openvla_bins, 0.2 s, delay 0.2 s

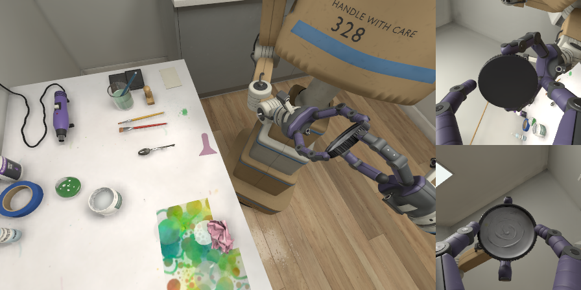R 226 -13 370, 31 36 -88, -71 70 4, 77, tips 0 -48 146, 0 45 146. L 239 -3 361, -68 -70 21, 18 12 98, 92, tips 0 55 146, 0 -54 146. Camera 718, 9 -45 -89

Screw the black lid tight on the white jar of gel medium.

128 128 128 128 128 128 125 128 128 128 128 128 128 128 128 128 128 128 128 184 128 128 128 128 128 128
